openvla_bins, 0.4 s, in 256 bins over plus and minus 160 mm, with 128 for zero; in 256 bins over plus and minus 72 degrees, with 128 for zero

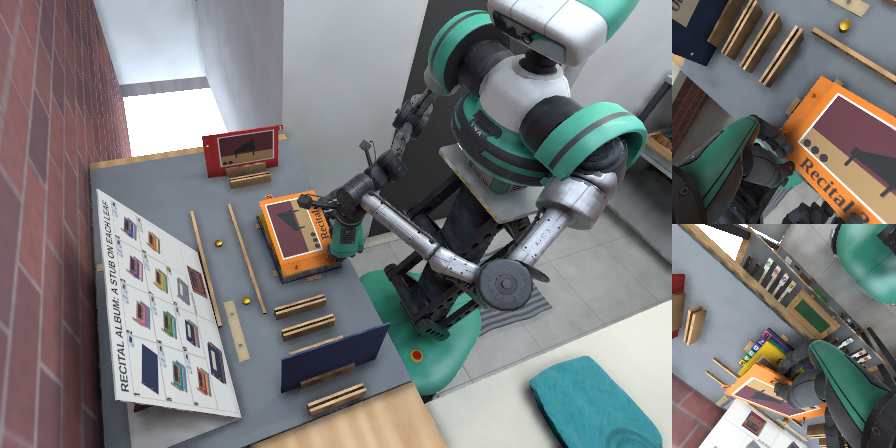R -49 -43 1094, -93 30 -21, -2 54 84, 4, tips 15 39 124, 23 57 125, 6 58 125, -10 43 56, -22 42 51. L -6 45 1033, -16 4 99, -2 -100 3, 9, tips 15 -35 124, 24 -59 125, 6 -59 125, -10 -40 66, -21 -39 59. Base. Camera 868, 11 -66 -74

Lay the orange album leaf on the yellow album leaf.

129 116 156 134 150 110 26 128 127 128 128 129 128 128 130 128 128 128 128 128 128 128 128 126 126 128 128 128 25 128 128 128 128 128 128 128 128 128 128 128 128 128 128 128 128 128 128
